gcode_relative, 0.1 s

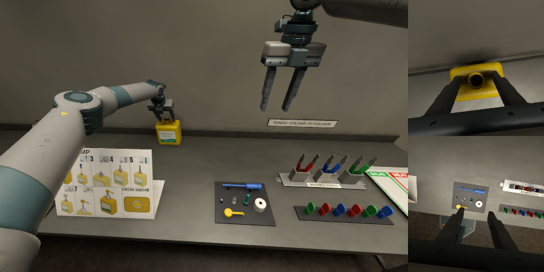R 570 -193 462, 0 0 -100, 0 -100 0, 55. L 920 262 177, 42 0 -91, -1 -100 0, 75. Base. Camera 143 3 682, 78 3 -63, 4 -100 0

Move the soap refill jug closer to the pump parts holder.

T2 G91 G1 X0.0 Y0.0 Z0.0 A0.0 B0.0 C0.0 S34.6
